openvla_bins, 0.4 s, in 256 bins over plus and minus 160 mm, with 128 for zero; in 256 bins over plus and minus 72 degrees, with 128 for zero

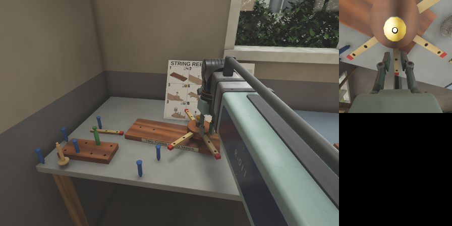R 137 66 684, 0 87 49, 97 -12 22, 27. Base. Camera 494, 0 -87 -49

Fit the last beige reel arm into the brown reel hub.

63 122 119 128 118 122 80 128 128 128
